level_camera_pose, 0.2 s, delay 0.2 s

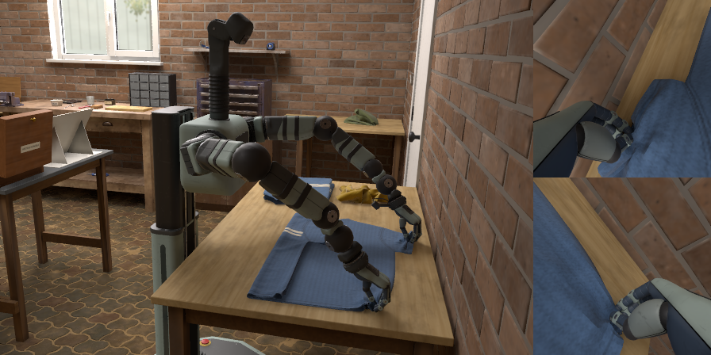R 287 625 1107, 2 100 0, 98 -2 -21, 0, tips 15 39 102, 16 50 106, 4 43 103, -10 42 102. L 497 625 1544, 3 100 -2, -79 3 61, 0, tips 14 -41 101, 18 -50 105, 3 -47 104, -10 -43 102. Base. Camera 1438, 1 26 97, 100 -2 0
R572656527502600500598498479000t500500500i500500500m500500500r500500500 L624656636503600498421503561000t500500500i500500500m500500500r500500500 B500500500

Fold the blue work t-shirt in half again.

R571657526502600499598498479000t502523487i501479491m500494497r500499500 L624656636503600498420503560000t503479488i498519491m501507497r500501500
